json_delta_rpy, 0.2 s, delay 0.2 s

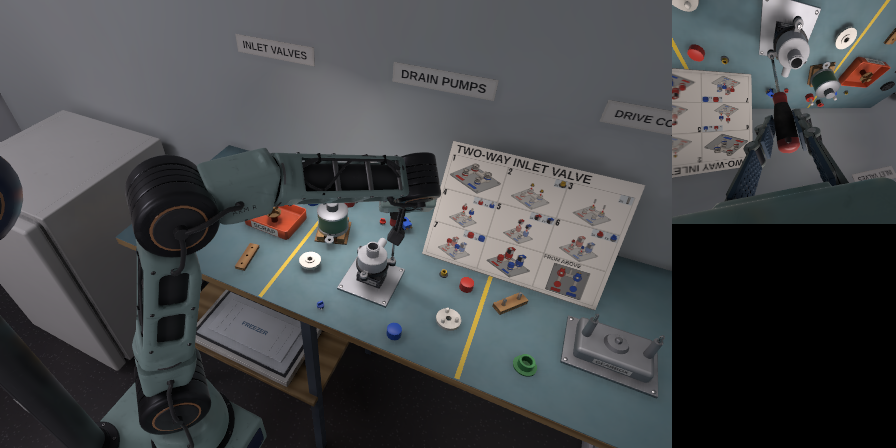R 544 -184 250, 60 28 -75, -44 90 -1, 32. Base. Camera -159 -410 868, 65 35 -68, 45 -89 -2

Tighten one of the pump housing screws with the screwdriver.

{"arm": {"position": {"x": 0.7, "y": 1.1, "z": -2.7}, "grip": 0.00}}
